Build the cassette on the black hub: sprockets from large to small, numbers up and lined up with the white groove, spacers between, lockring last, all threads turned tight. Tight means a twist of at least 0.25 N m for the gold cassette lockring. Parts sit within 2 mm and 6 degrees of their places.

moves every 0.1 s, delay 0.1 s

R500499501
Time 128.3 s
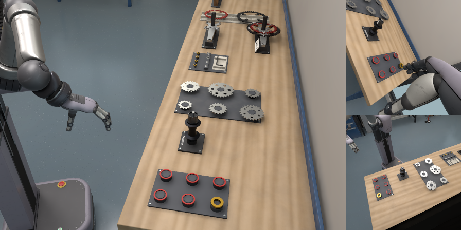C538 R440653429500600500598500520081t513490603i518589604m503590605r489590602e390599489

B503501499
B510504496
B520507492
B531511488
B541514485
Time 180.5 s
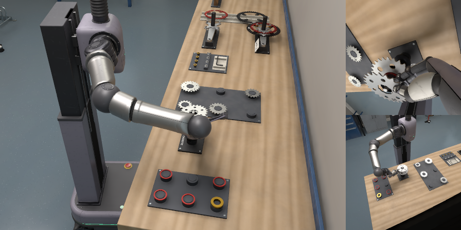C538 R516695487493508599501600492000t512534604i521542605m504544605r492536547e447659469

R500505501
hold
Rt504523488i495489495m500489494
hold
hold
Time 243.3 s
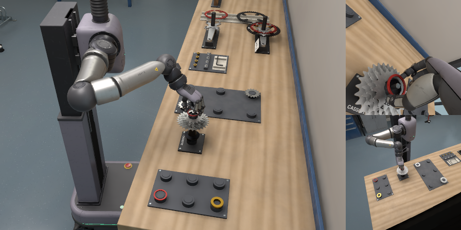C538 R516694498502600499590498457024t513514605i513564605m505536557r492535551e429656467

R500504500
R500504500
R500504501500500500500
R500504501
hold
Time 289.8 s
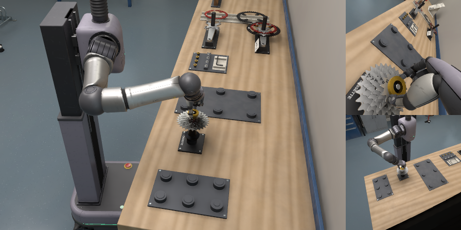C538 R515694498500600499544501590022t511515605i513562605m505538553r492537547e437660467

R500500500500574500500
R500501500500573499500
R500501500500573499500
R500500500499573500500
R500500500499573500500
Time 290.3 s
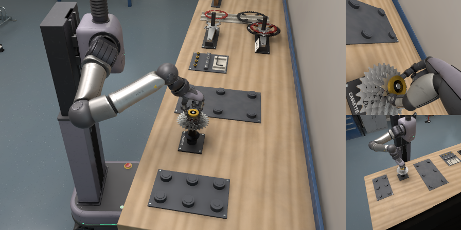C538 R515694498499600501600501502022t512516604i513564605m505538553r492537547e427673468

R500500500499573500500
R500501500499573500500
R500501501499573500500e553434505
R500501500498573500500
R499501500498573501500
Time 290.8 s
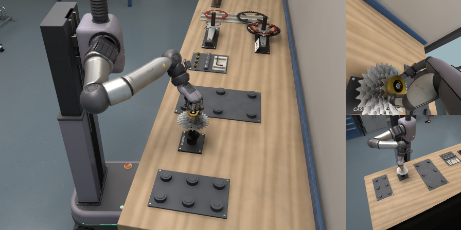C538 R516694498500600502557501418022t513516604i513564606m505538553r492537547e443653468

R499501500498573501500e556435531
R499501501499572502500e551434540
R499501501499573502500t501508499i500490498e545435548
R499501501499573502500e539441553
R499501501499574501500e535451555
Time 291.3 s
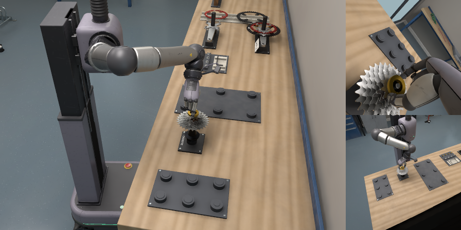C538 R516694497500600501464500407022t513516604i513563605m505538553r492537547e463628483

R499500501499573500500e531460554
R499500501500573500500e528468554
R498501502500573501500e530472563
R499500502500573501500i501493499e533479571
R500500502499573500500e536490575
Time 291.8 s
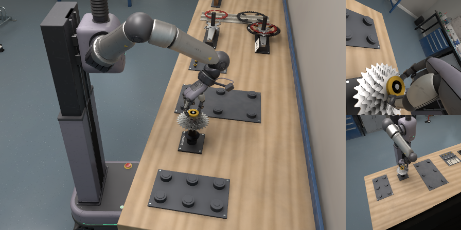C538 R515694497499600501405499469023t512513604i513560605m505538553r492537547e472616500

R502500501498573500500e538504573
R502500499498572499500t508512499i500497500e540520569
R502500498499566499500t511512499e540532563
R502500498499560498500e540547558
R502499499499549498500t507508500i500498500e538556548
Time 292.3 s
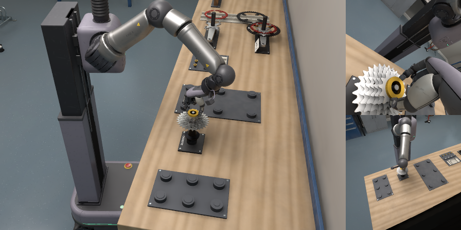C538 R515694498498600500421498561023t507513604i513560605m505538553r492537547e486617528

R502498500499532498500t499502500i501498500e527546534
R502497501t496498500i501499500
Rt496496499i500500499
R501498501500502499500t497495499i500501499
Rt499495499i500502499
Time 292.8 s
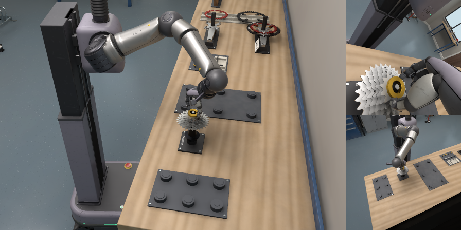C538 R515694497500600500448500585026t506512604i513563605m505538553r492537547e496631541

hold
Rt500499500
R499499502500499500500
R499499502500484500500
R499500502500462500500e497496508
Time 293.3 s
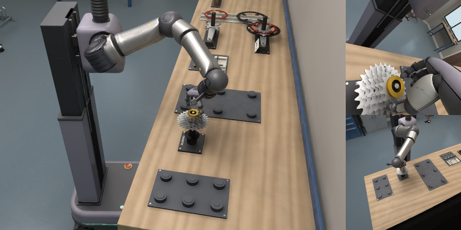C538 R516694497500600500448500585030t505508603i513565605m505538553r492537547e496631541

R499500501500443500500t503501501i500502501m500499503r500499503
R500499501500433500500t505501501m500500505r500498505e490484518
R499498501500429500500t506501501i500502501m500500505r500498506e483473517
R499498501500428500500m500500505r500498505e475461512
R499498501500428500500t503501500i499501500m500500505e468454506
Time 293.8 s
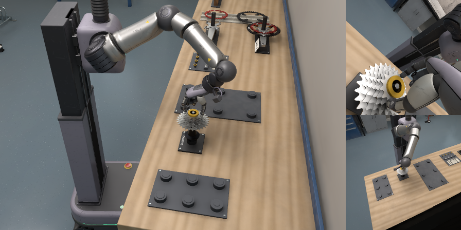C538 R515694497500600500403500524030t510509604i513568606m505537558r492534552e494627546

R500498501500427500500m500499504r500500502e464453501
R500498501500427500500e461455499
R501499502499427500500t501500500m500500501r500500501e460460502
R501499502499427499500
R501499502499428499500
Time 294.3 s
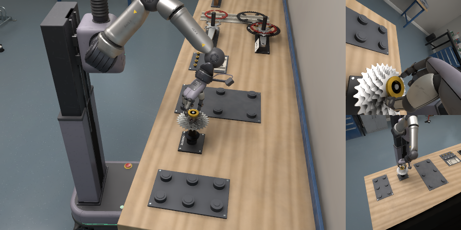C538 R515694497500600500434500425030t512510604i512568606m505537562r492534555e477607548

R500498502500428500500
R500499501500428500500e462476501
R500499501500428500500
R500500501500428500500
R500499502500428500500
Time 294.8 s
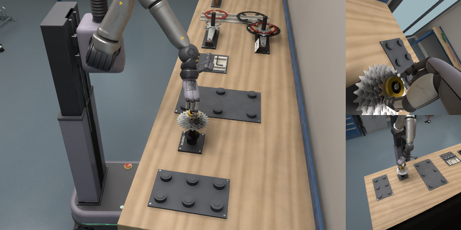C538 R515694497500600500517500401030t512510604i512568606m505537562r492534555e465599549

R500499503500428500500
R500499503500433499500e479489458
R499500502500441499500e477491445
R499500502500448499500e478496441
R500500501500447499500e493501458
